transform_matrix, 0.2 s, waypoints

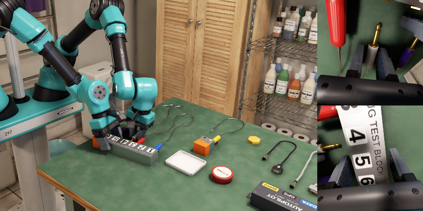R 649 -20 28, 33 7 -94, 21 -98 0, 66. L 666 93 16, -13 -7 -99, -96 -24 14, 26. Camera 1470 -717 694, -59 68 -44, 75 66 2
right matrix: 0.919 0.208 0.334 0.649 0.195 -0.978 0.071 -0.020 0.342 0.000 -0.940 0.028; gripper: 0.066
left matrix: 0.244 -0.961 -0.128 0.666 -0.969 -0.236 -0.074 0.093 0.041 0.142 -0.989 0.016; gripper: 0.026

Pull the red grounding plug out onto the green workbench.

right matrix: 0.919 0.207 0.334 0.650 0.195 -0.978 0.071 -0.019 0.341 0.000 -0.940 0.028
left matrix: 0.244 -0.961 -0.129 0.668 -0.969 -0.236 -0.075 0.094 0.041 0.143 -0.989 0.029
